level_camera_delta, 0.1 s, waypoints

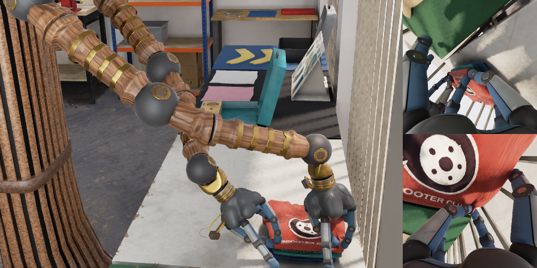R 341 844 1223, 26 97 -3, 87 -25 -42, 0, tips 0 -6 178, 116 0 177, 1 12 182, -116 0 177. L 165 847 1244, 66 74 -11, -74 67 2, 0, tips 0 7 180, 116 0 177, 0 -11 181, -118 -3 176. Base. Camera 911, -1 39 92, 100 3 0

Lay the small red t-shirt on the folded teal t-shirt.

R499503499500500502500t500496496i519500488m499494489r478500487 L500503499498500501500t500504495i517500490m500505490r483503490 B500500500
